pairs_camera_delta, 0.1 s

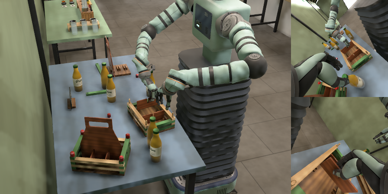R 32 10 1659, -1 86 50, 49 44 -75, 0, tips 13 32 104, 18 45 105, 3 44 105. L 79 34 1377, 1 84 54, 54 46 -71, 34, tips 13 -16 105, 18 -62 106, 4 -63 106. Base. Camera 1019, -1 -84 -54

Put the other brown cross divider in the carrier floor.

R: position x=-1 y=+12 z=+7 thumb thumb_x=+3 thumb_y=+14 thumb_z=-6 index index_x=-1 index_y=-8 index_z=-3 middle middle_x=+0 middle_y=-5 middle_z=-2 | L: position x=+0 y=+0 z=+0 grip=+1 thumb thumb_x=+0 thumb_y=+0 thumb_z=+0 index index_x=+0 index_y=+0 index_z=+0 middle middle_x=+0 middle_y=+0 middle_z=+0
